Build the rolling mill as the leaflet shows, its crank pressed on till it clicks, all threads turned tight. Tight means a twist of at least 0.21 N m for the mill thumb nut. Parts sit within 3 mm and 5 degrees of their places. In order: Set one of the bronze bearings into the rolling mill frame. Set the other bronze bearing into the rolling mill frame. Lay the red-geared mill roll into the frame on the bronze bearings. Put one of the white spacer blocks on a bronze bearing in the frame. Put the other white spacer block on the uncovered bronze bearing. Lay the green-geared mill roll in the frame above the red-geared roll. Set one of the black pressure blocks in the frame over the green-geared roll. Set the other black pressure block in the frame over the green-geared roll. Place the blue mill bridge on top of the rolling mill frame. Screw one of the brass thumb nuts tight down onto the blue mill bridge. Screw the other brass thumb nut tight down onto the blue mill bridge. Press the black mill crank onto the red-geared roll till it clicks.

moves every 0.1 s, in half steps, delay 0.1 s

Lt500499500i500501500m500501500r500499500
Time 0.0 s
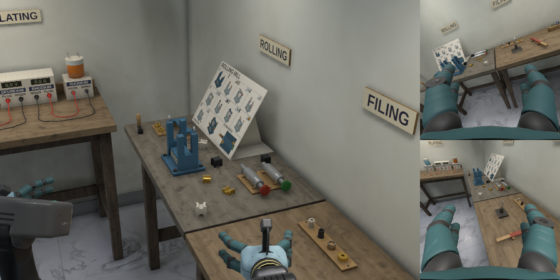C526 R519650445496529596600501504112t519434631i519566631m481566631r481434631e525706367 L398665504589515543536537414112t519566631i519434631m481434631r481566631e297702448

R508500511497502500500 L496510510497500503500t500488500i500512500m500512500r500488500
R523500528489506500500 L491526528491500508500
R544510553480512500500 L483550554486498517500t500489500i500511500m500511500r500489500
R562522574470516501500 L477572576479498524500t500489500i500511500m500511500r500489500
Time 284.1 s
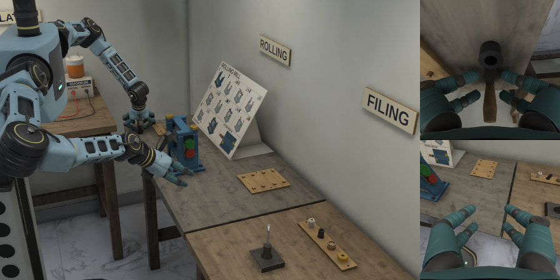C526 R475674558561564546560500420047t519469631i519532631m481531631r481469631e397612476 L420718738491590542402500480029t519523609i519477609m481477609r481523609e376610725

hold
hold
hold
hold
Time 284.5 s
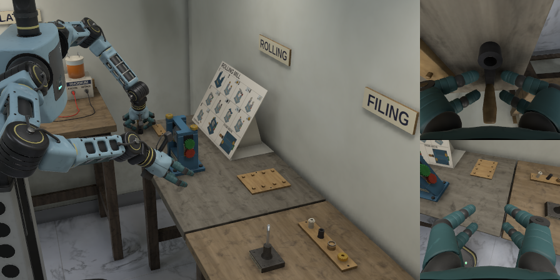C526 R475674558561564546560500420047t519469631i519532631m481531631r481469631e397612476 L420718738491591541402500479030t519523609i519477609m481477609r481523609e376610725

hold
Lt500497500i500503500m500504500r500497500
Lt500495500i500505500m500505500r500495500
Lt500495500m500505500
Lt500495500i500505500m500505500r500495500
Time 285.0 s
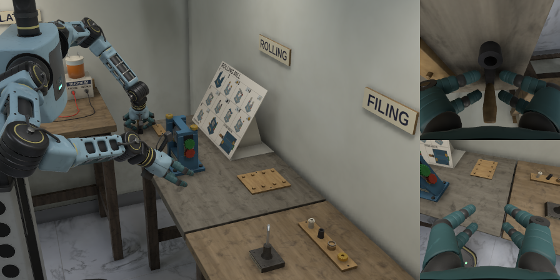C526 R475674558561564546560500420047t519469631i519532631m481531631r481469631e397612476 L420718738491590542402500479022t519519609i519481609m481481609r481519609e376610725

Lt500495500i500505500m500505500r500495500
Lt500495500m500505500r500495500
Lt500495500i500505500m500505500r500495500
Lt500495500i500505501m500500499r500501500
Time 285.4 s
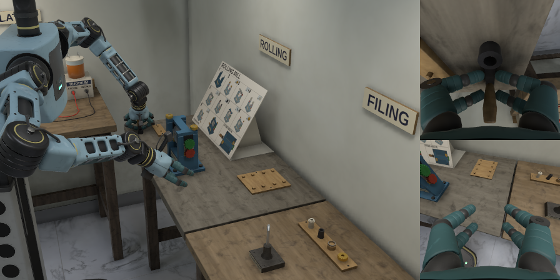C526 R475674558561564546560500420047t519469631i519532631m481531631r481469631e397612476 L420718738491590542402500479012t519513609i519485609m481485610r481515610e376610725

Lt500499500i500501500m500502499r500499499
Lt500498498i500504497m500506496r500494496
Lt500496496i500507494m500510494r500490494
Li500506495m500508495r500492495
Lt500497497
Li500504498m500508495r500492495
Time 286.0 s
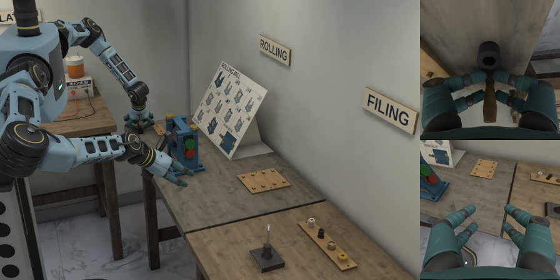C526 R475674558561564546560500420047t519469631i519532631m481531631r481469631e397612476 L420718738491591541402500479007t519511607i519488607m481486609r481515609e376610725

Lt500498499
hold
Lm500508494r500491494
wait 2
Lm500509494
hold
Li500504498m500509493r500490493
Lm500510493
hold
Li500505498
Lt500497499m500510492r500490492
L497490500r500489492
L499476499501498499500
L500468500499486493500
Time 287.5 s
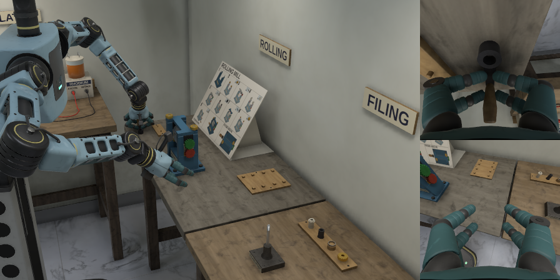C526 R475674558561564546560500420047t519469631i519532631m481531631r481469631e397612476 L420717738491591541402500479006t519511608i519488607m481486609r481514609e375609725

L501466499496470484500
L501468496493456479500
L503470494492448475500
L504472493490444473500
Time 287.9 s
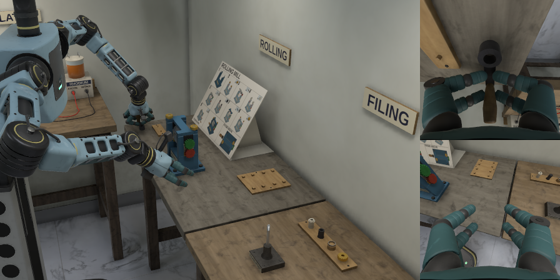C526 R475674558561564546560500420047t519469631i519532631m481531631r481469631e397612476 L420712738492592537408508461006t519511608i519488608m481486609r481514609e371607726

L506474492489442474500
L507476490487440476500
L510478487489440477500r500490492
L511480486489440477500
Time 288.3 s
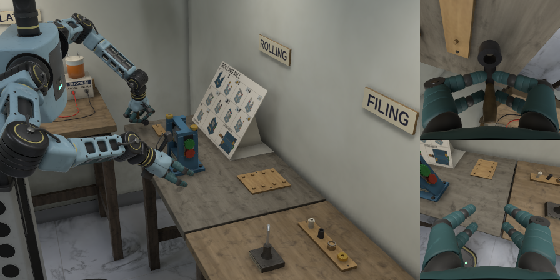C526 R475674558561564546560500420047t519469631i519532631m481531631r481469631e397612476 L422708736494595529427516434006t519511608i519488608m481486609r481514609e367606727

L510480484489440480500
L510482484489438480500
L511482483487438482500
L511484483486438483500
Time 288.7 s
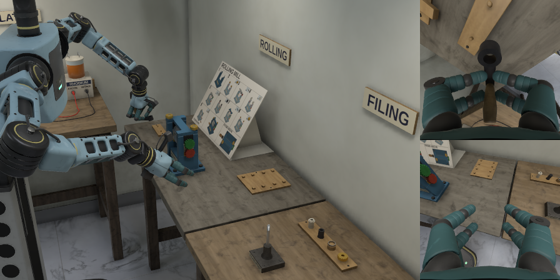C526 R475674558561564546560500420047t519469631i519532631m481531631r481469631e397612476 L424706734496597522454518413006t519511608i519488608m481486609r481514608e365605727

L514484483486438483500
L513484484486438486500
L511486483486438486500
L513486482486438489500
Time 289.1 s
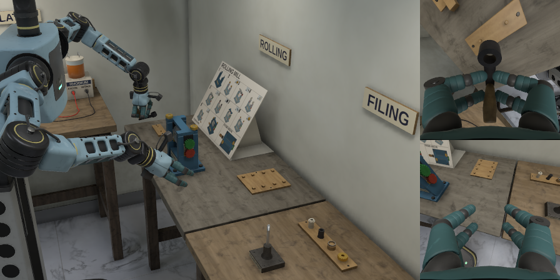C526 R475674558561564546560500420047t519469631i519532631m481531631r481469631e397612476 L426703731499599514487513402006t519511608i519488608m481486609r481514608e365604727

L513488482486438489500
L513486482484438490500
L514488483484438490500
L514488483484438493500t500498499
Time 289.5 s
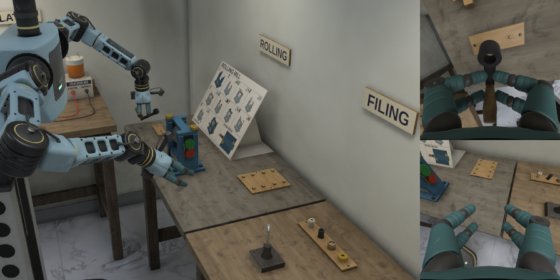C526 R475674558561564546560500420047t519469631i519532631m481531631r481469631e397612476 L428702728501600505521505402006t519511608i519488608m481486609r481514608e364604727

L514490480484436493500
L514490480484436496500
L514490480483436497500
L514490480482438499500
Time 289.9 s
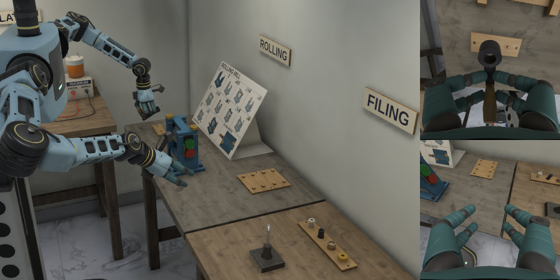C526 R475674558561564546560500420047t519469631i519532631m481531631r481469631e397612476 L431701725503600498553496415006t519511608i519489608m481486609r481514608e365604727

L514490480482438499500
L514490480483438500500
L514492480482438501500
L514492480482438501500
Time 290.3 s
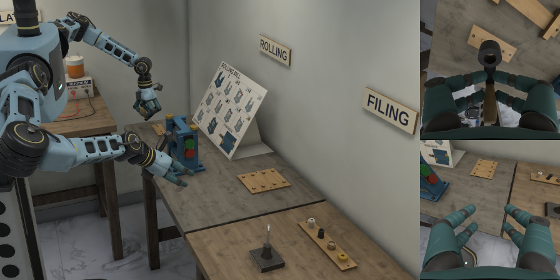C526 R475674558561564546560500420047t519469631i519532631m481531631r481469631e397612476 L433699722506599490578489439006t519511608i519489608m481486609r481514608e365604727

L514494480482438504500
L514494480480438506500
L514494480480438506500
L514494480479438507500
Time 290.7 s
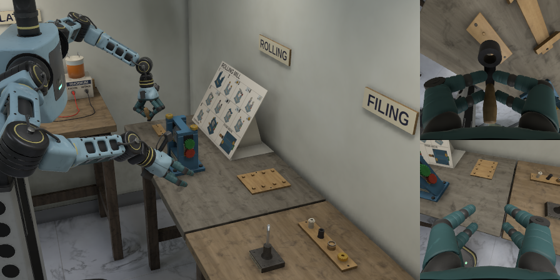C526 R475674558561564546560500420047t519469631i519532631m481531631r481469631e397612476 L436699719508598482594486469006t519511608i519489608m481486609r481514608e366604727

L514494480480440508500
L514494480479440510500
L514494480480440511500
L513496479479440513500e513498501
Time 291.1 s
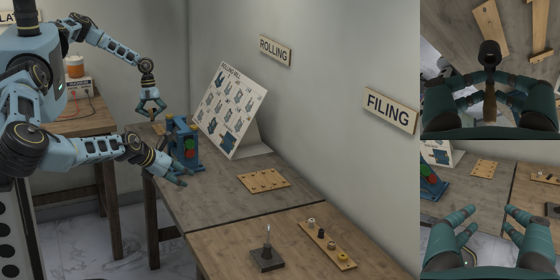C526 R475674558561564546560500420047t519469631i519532631m481531631r481469631e397612476 L439698716511596474599490503006t519511608i519489608m481486609r481514608e367605727

L513496479479440513500e514498500
L514496480477440514500
L514496480476440515500
L514496480477442517500
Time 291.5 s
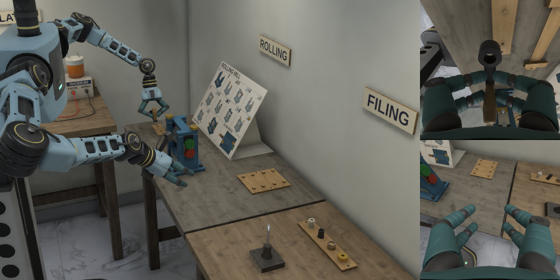C526 R475674558561564546560500420047t519469631i519532631m481531631r481469631e397612476 L441698713513593466594500535006t519511608i519489608m481486609r481514608e369605727

L514498480476442518500
L513498479477444520500
L513500479476444521500
L513500479476444521500
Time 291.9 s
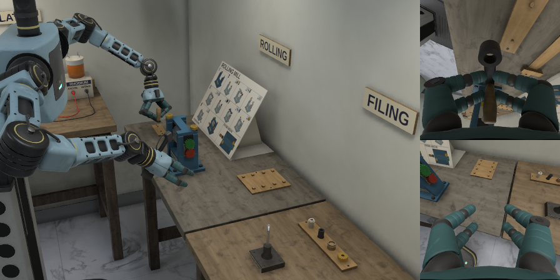C526 R475674558561564546560500420047t519469631i519532631m481531631r481469631e397612476 L443698710515590459578515561006t519511608i519489608m481486609r481514608e371606726

L514500477474444523500
L516500479474444523500
L514500480474446525500
L513500479474446525500
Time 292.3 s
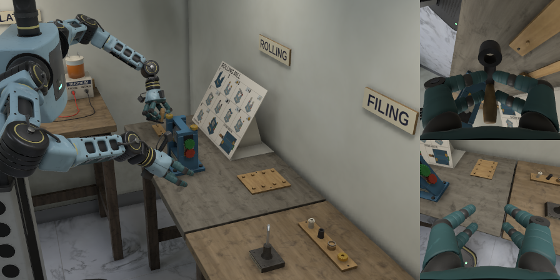C526 R475674558561564546560500420047t519469631i519532631m481531631r481469631e397612476 L446698706518586452553533578006t519511608i519489608m481486609r481514608e374607726

L513500479474448525500
L513502479473448527500
L513502479472448528500
L513504479473448530500
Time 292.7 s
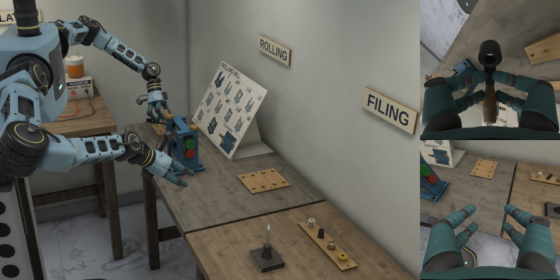C526 R475674558561564546560500420047t519469631i519532631m481531631r481469631e397612476 L448698703520581445524550583006t519511608i519489608m481486609r481514608e376608725

L513504479472450531500r500489492
L513506482473450532500
L511506480473452532500e525510494
L511506480472452534500e524508493
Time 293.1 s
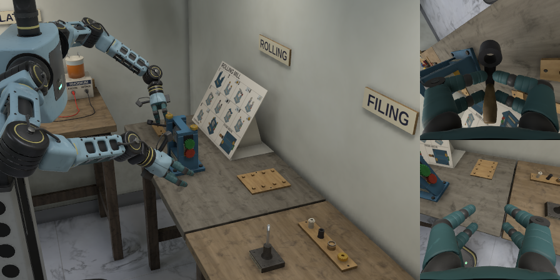C526 R475674558561564546560500420047t519469631i519532631m481531631r481469631e397612476 L451699700522576439492564577006t519511608i519489608m481486609r481514609e379610725

L513506479472454534500
L513506479470454535500
L511508480470454535500m500510493
L511508480470456535500i500505496
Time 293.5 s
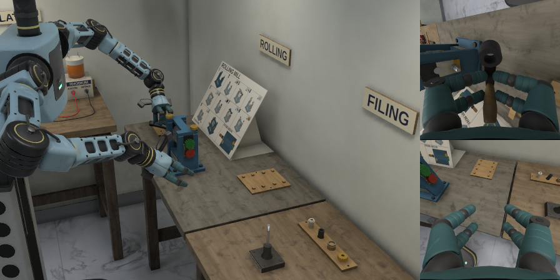C526 R475674558561564546560500420047t519469631i519532631m481531631r481469631e397612476 L453700697524570433462570560006t519511608i519489608m481486609r481514609e382612723

L511508480470456538500
L510510479470458538500
L511512480469458539500
L511512480469460539500
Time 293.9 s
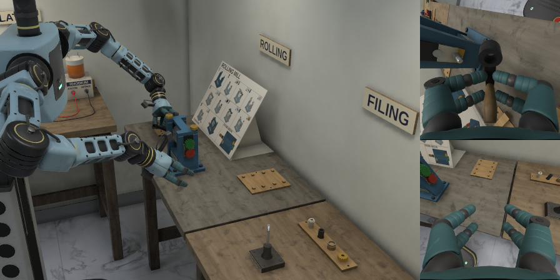C526 R475674558561564546560500420047t519469631i519532631m481531631r481469631e397612476 L455702694526564428436567537006t519511608i519489608m481486609r481514609e385614722

L510514482467460541500
L509512480469462542500
L507514482469462542500
L507514482469464542500
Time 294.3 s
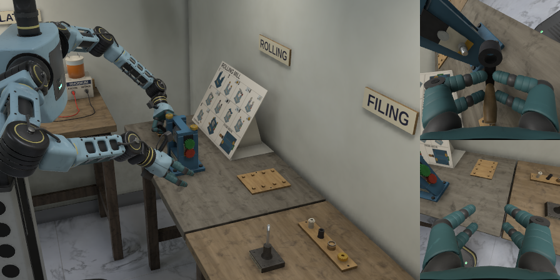C526 R475674558561564546560500420047t519469631i519532631m481531631r481469631e397612476 L457704691528558423417554510006t519511608i519489608m481486609r481514609e389618720

L507516482469466542500
L506512486476474532500
L503508492486484520500
hold
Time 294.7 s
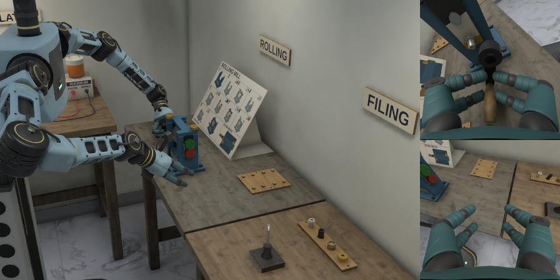C526 R475674558561564546560500420047t519469631i519532631m481531631r481469631e397612476 L458706688530552420408537490006t519511608i519489608m481486609r481514609e391622717

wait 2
L497498500500500500500
hold
L497498500499500501500
L501502496491492511500
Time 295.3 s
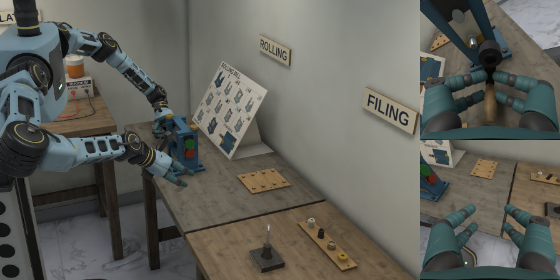C526 R475674558561564546560500420047t519469631i519532631m481531631r481469631e397612476 L458707688530552420407536489006t519511608i519489608m481486609r481514609e392622717

L503508492482482524500
L504514487474476537500
L504518484469472542500
L506518480472474539500
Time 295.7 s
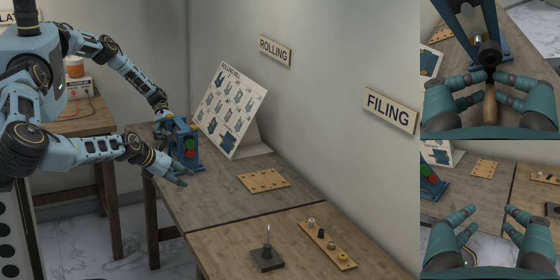C526 R475674558561564546560500420047t519469631i519532631m481531631r481469631e397612476 L459708687531547417405519476006t519511608i519489608m481486609r481514609e394625714

L507516476476478532500
L506510477483486523500
hold
L500500494497496506500
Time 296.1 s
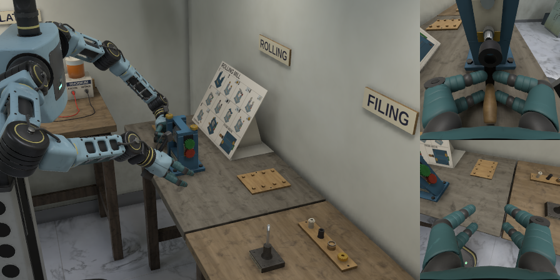C526 R475674558561564546560500420047t519469631i519532631m481531631r481469631e397612476 L460710684532542415406501465006t519511608i519489608m481486609r481514609e396629711

hold
hold
hold
hold
L501496493496502499500
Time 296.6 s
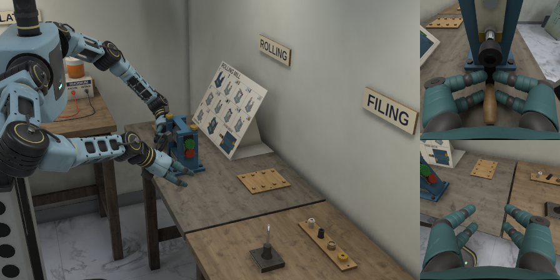C526 R475674558561564546560500420047t519469631i519532631m481531631r481469631e397612476 L460711683532542415406501465006t519511608i519489608m481486609r481514609e396629711

L503496486492502497500
L504496479490502496500
L504496479
L506496480
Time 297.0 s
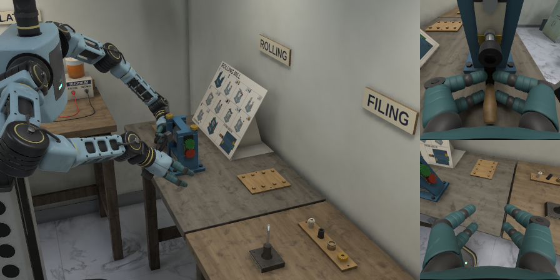C526 R475674558561564546560500420047t519469631i519532631m481531631r481469631e397612476 L461710681532538413406501465006t519511608i519489608m481486609r481514609e397631710

L506496480
L504498482499500499500
L504498484
L503498489
